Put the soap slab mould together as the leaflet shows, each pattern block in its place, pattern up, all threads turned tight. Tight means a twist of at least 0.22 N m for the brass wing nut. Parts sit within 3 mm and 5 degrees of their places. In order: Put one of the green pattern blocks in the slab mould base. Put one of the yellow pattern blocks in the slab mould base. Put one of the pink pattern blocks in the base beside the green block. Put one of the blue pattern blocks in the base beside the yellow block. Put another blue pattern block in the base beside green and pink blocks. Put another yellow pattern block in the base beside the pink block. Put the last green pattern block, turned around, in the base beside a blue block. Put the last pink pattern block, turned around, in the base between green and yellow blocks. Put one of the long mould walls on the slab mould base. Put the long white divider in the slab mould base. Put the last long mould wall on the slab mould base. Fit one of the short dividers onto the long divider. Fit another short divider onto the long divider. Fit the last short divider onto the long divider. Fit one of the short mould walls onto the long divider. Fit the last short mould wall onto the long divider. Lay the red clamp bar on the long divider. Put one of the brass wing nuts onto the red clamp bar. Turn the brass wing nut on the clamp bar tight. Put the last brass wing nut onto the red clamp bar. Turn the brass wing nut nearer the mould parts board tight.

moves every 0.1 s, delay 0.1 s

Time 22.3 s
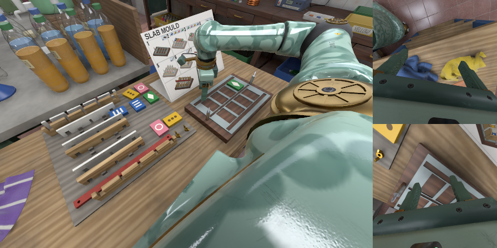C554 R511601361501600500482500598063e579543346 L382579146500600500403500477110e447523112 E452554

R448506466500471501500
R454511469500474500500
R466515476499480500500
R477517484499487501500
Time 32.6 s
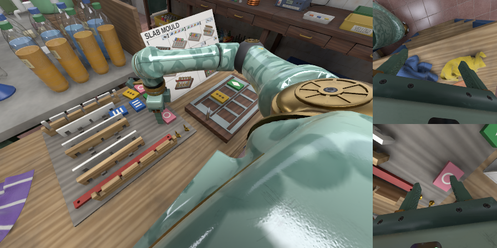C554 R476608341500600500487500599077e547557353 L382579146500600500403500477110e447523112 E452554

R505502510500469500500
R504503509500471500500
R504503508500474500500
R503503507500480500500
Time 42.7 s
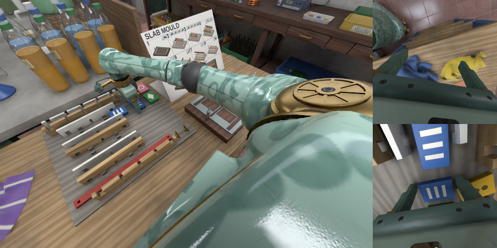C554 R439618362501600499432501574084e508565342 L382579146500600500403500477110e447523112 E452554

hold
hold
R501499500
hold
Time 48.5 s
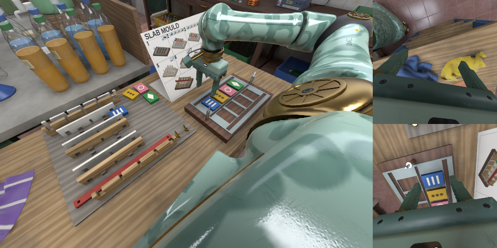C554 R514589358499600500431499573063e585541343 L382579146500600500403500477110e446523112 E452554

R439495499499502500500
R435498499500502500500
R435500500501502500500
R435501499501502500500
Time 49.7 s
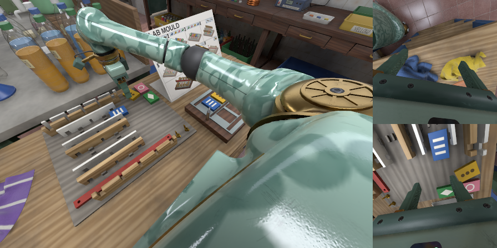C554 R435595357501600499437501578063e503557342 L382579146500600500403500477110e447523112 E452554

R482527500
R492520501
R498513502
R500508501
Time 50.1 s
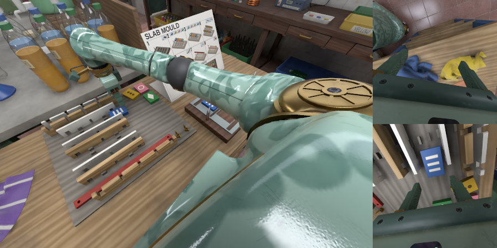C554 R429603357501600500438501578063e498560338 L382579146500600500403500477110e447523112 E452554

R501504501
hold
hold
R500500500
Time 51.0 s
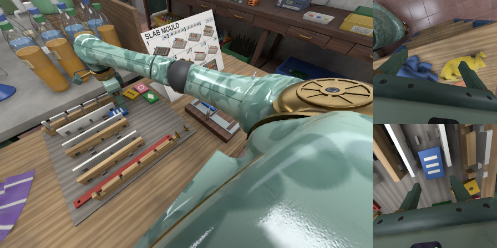C554 R429608357500600500438500579063e498562337 L382579146500600500403500477110e447523112 E452554

R501525500
R501521500
R500515500
R500508499
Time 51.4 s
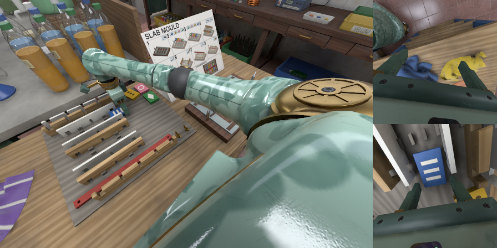C554 R429617357500600500438500579063e498566335 L382579146500600500403500477110e447523112 E452554

hold
hold
R501499500500500500473
hold
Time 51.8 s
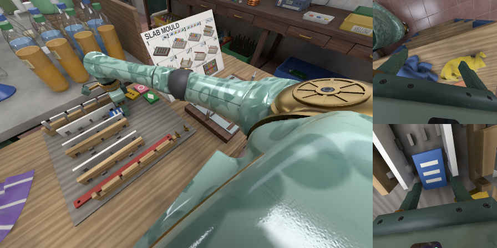C554 R429618357500600500438500579052e498566335 L382579146500600500403500477110e447523112 E452554

R500500500
hold
hold
hold
R500489500
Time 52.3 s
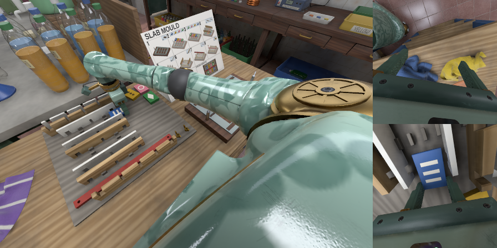C554 R429618357500600500438500579048e498566335 L382579146500600500403500477110e447523112 E452554

R500477500
R503468501500501500500
R508466501500502500500
R522468503500506500500
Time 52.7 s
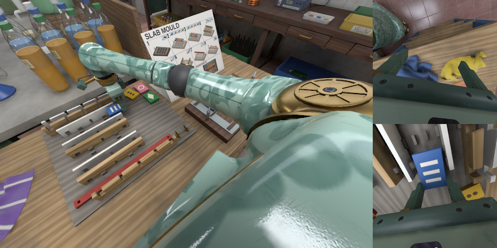C554 R430608357500600500439500579048e500562338 L382579146500600500403500477110e447523112 E452554

R537472504500511499500
R552480506499515499500
R561487506499517499500
R565494506498517498500
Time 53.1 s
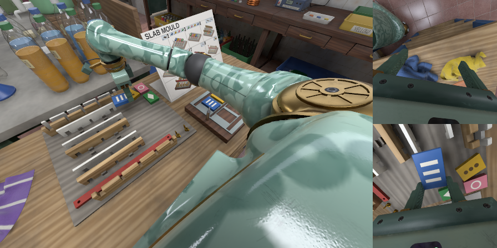C554 R448597359500600501454499589048e521560349 L382579146500600500403500477110e447523112 E452554

R566498506498518498500
R566500506498518498500
R566500506498518498500
R566499506499518499500e564491496
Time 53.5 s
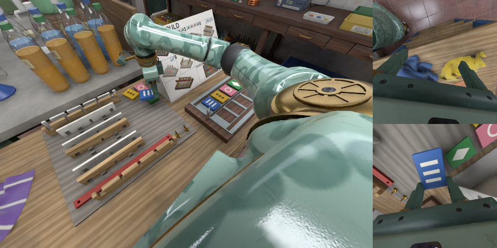C554 R476596362502600499478502598048e549556353 L382579146500600500403500477110e447523112 E452554

R566499506499518499500
R566500506499519498500
R565500506498519499500
R565499506498518499500
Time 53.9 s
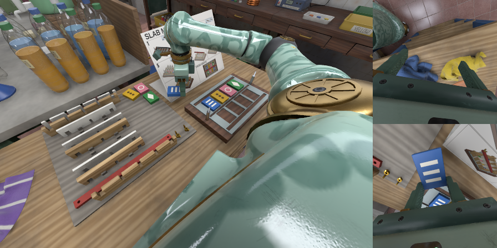C554 R503597364502600497505503600048e575548347 L382579146500600500403500477110e447523112 E452554

R566498507499518499500
R566499507499518499500
R565499506499517499500
R565499506499517499500
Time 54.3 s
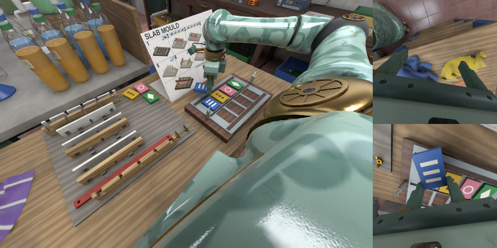C554 R531597367502600494532505595048e595531335 L382579146500600500403500477110e447523112 E452554

R565499506499518499500e526468466
R565499506499518500500e521478469
R564502506499517500500
R559508505500516499500
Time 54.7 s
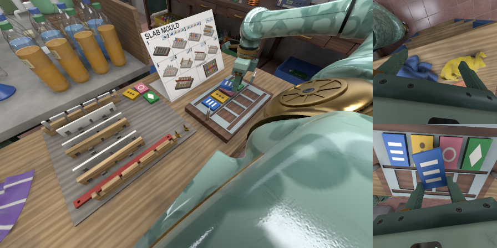C554 R559597370500600492556507583048e605519321 L382579146500600500403500477110e447523112 E452554

R551514504500514499500
R538517503500511499500
R525518503500507499500
R513514502
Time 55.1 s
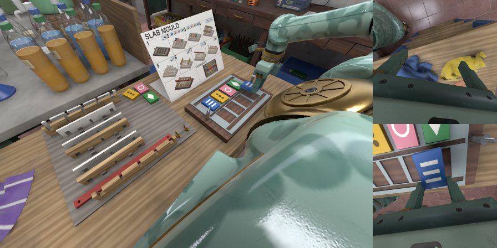C554 R579603372499600491571507570048e607518317 L382579146500600500403500477110e446523112 E452554

R505510500500501500500
R501505500
R500503500
hold
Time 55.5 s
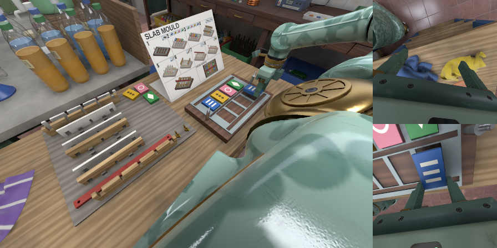C554 R581607372499600491572507569048e607519318 L382579146500600500403500477110e446523112 E452554

hold
hold
hold
R499504500499500500500
R498509500498500500500
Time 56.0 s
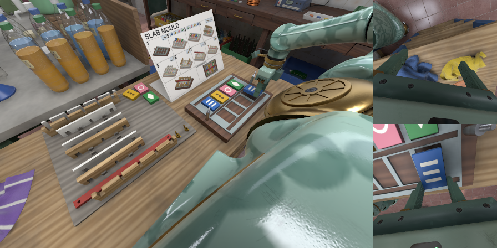C554 R581608372499600491572507569048e606520319 L382579146500600500403500477110e447523112 E452554

R498509500
R499506500
R500502501
R500501502502500499500
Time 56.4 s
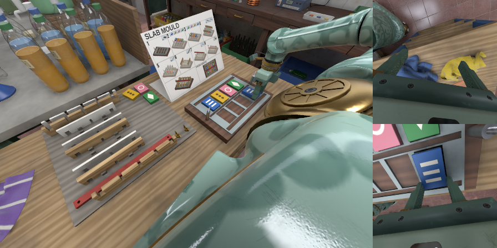C554 R580611372498599489572508569048e606521320 L382579146500600500403500477110e446523112 E452554

R500505502505500499500
R500507500508500498500
R500504499506500499500
hold
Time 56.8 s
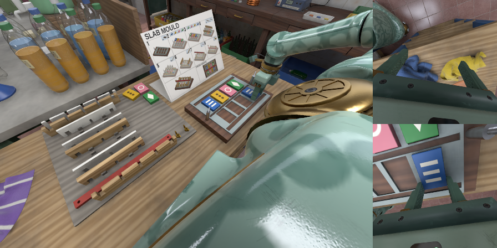C554 R580613373500600498572501569048e606520319 L382579146500600500403500477110e446523112 E452554

hold
R501501500500500499511
hold
hold
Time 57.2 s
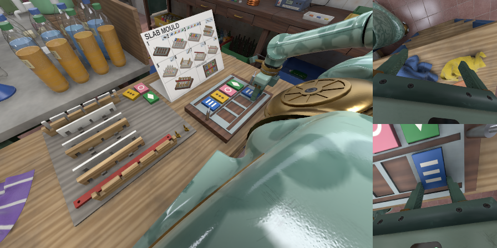C554 R581614373500600499572501569059e607520319 L382579146500600500403500477110e446523112 E452554

hold
hold
hold
R500489500e503499495
R498479501
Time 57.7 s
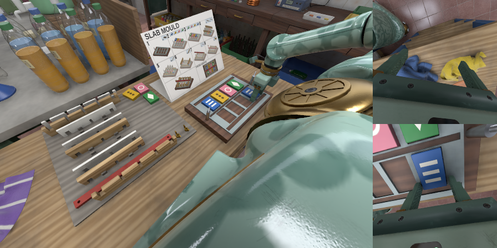C554 R581613373501600498572501569059e607520318 L382579146500600500403500477110e447523112 E452554

R489477502500496500500
R476482504500491500500
R460488508500484501500
R448492511500479501526
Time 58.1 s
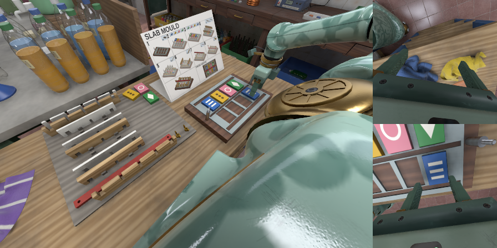C554 R573604374501600499565500576059e606520320 L382579146500600500403500477110e446523112 E452554

R442497511500477501500
R443502510500478500500
R453506508500482501500
R466507506500486501500
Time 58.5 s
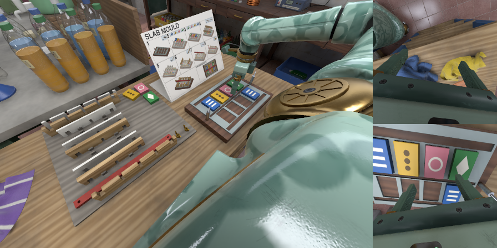C554 R549604378501600499537501593085e598529332 L382579146500600500403500477110e447523112 E452554

R479506504501491501500
R488505502501496500500
R495504501500498500500
R498503500
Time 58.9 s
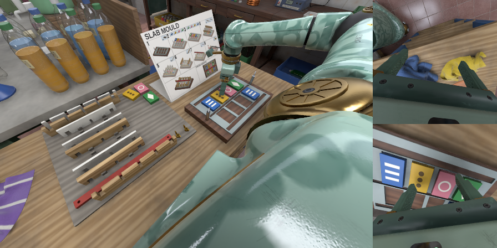C554 R541606380500600500526500597085e594533336 L382579146500600500403500477110e446523112 E452554

hold
hold
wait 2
B500500501
B500500511
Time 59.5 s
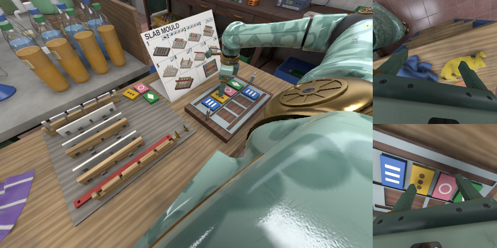C554 R541607380500600499525501597085e594533336 L382579146500600500403500477110e447523112 E452554

B501499529
B502498545
B502498551
B501499546
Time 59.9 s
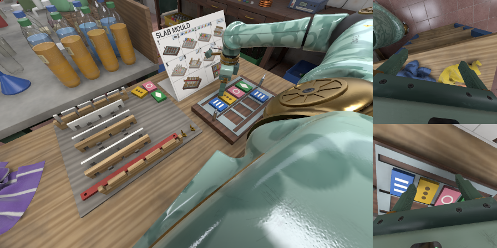C554 R541607380500600499525501597085e592533337 L382579146500600500403500477110e449523111 E452554

B501499532
B500500514
hold
hold
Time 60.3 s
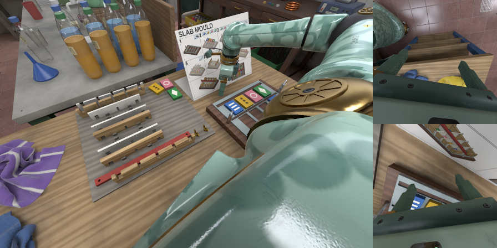C554 R541607380500600499525501597085e594533335 L382579146500600500403500477110e447523112 E452554

hold
hold
R492495494500498500500
R482490486500496500500
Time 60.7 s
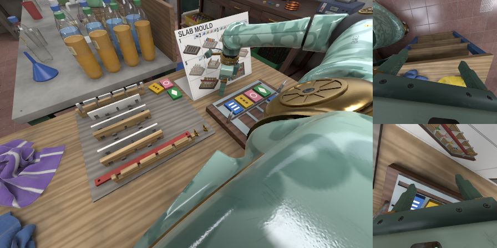C554 R541607380500600499525501597085e594533336 L382579146500600500403500477110e446523112 E452554

R470489476500493500500
R459490469500490500500
R450493466500487500500
R444495465499486500500
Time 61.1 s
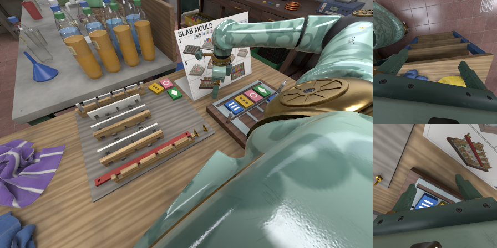C554 R526602369501600500513500599085e589538340 L382579146500600500403500477110e446523112 E452554

R441497468499484501500
R439499472500482501500
R436500480500480500500e442529521
R435500490499478500500
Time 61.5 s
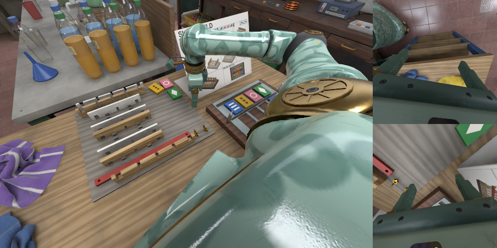C554 R500601356500600500487500599085e568552349 L382579146500600500403500477110e446523112 E452554

R437500505499476500500
R441501520500475501500
R449501536500476501500
R458502548500477501500
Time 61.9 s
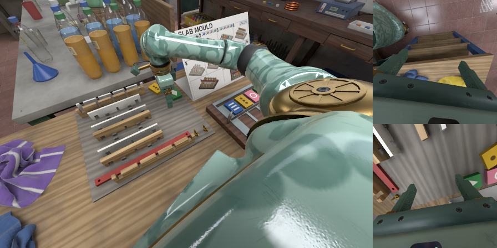C554 R474601360501600499453501588085e541559352 L382579146500600500403500477110e446523112 E452554

R469503555501479501500
R478505555501483501500
R487506547501487501500
R493506536501491500500
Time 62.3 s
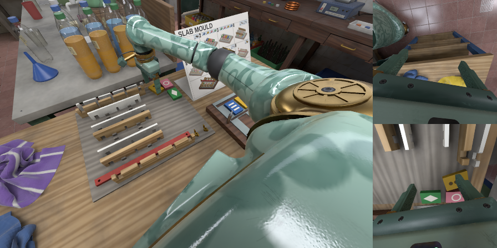C554 R460602382500600499430501571085e522559349 L382579146500600500403500477110e446523112 E452554

R498504524501495500500
R500503515501497501500
R502503509
R502503505
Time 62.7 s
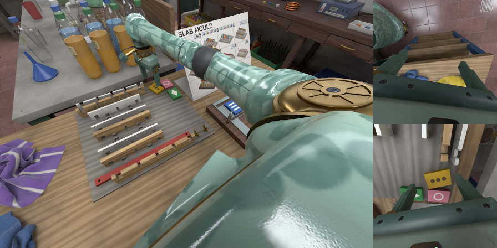C554 R458604391500600499424501565085e515557348 L382579146500600500403500477110e446523112 E452554

R501502502501500500500
hold
hold
hold
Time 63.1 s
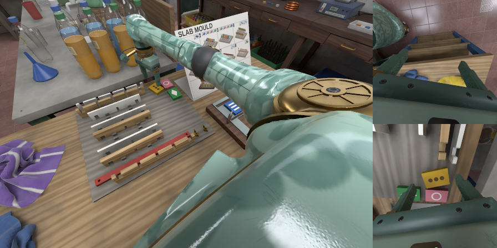C554 R458604392500600500424500565085e515557348 L382579146500600500403500477110e446523112 E452554

hold
R501508501
R501516501
R501522500500499500500
R501524500
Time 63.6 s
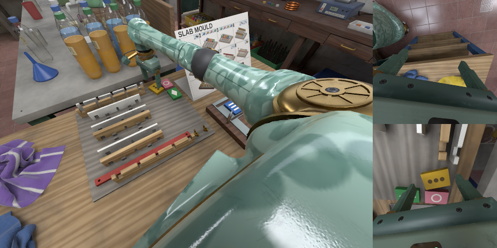C554 R458609392500600500424500565085e515560347 L382579146500600500403500477110e446523112 E452554

R501522500500500500500
R500516500
R500509499
hold
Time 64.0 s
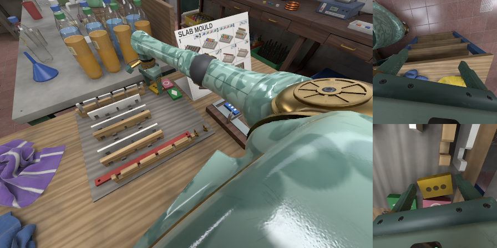C554 R458618392500600500424500565085e514562346 L382579146500600500403500477110e446523112 E452554

R501499500
R501499500500500500473
hold
hold
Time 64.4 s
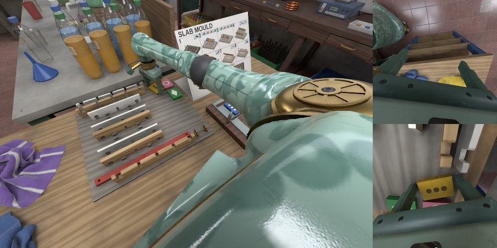C554 R459618392500600500424500565070e514563346 L382579146500600500403500477110e446523112 E452554

hold
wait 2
R500488500
R500474498
R500461490
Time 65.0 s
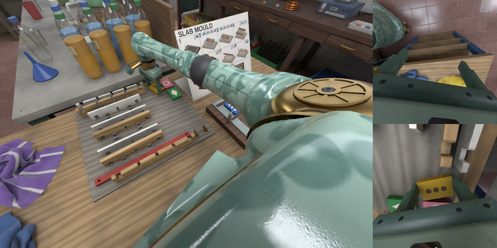C554 R458614392500600500424500565070e515561347 L382579146500600500403500477110e447523112 E452554

R500453479499501500500
R501452465499503500500
R505458453499503500500
R512472444498503500500
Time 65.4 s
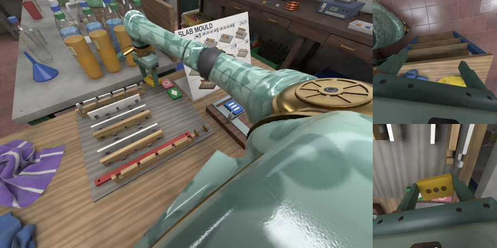C554 R459596381500600501426499567070e525557351 L382579146500600500403500477110e446523112 E452554

R520484440497504500500
R530493441497504500500
R539497446497504499500
R548499454496505499500
